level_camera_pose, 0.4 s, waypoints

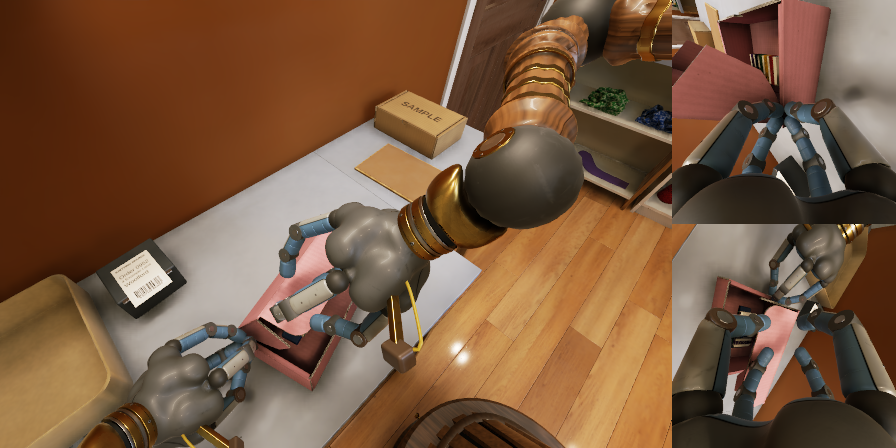R -45 377 191, -68 74 1, -51 -48 72, 58, tips 0 -39 179, 38 0 179, 0 38 179, -38 0 178. L -167 535 172, 36 63 69, 42 55 -72, 9, tips 0 15 179, 13 -1 178, 0 -14 179, -15 0 179. Base. Camera 623, -1 77 64, 100 1 0
R489594298432574501449452572058t500500500i500500500m500500500r500500500 L458634293536563569542555428009t500500500i500500500m500500500r500500500 B500500500

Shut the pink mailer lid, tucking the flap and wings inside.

R491604297427568501453448572057t500501500r498500501 L459636293536564568541554427000i502514501m495507497r499501501
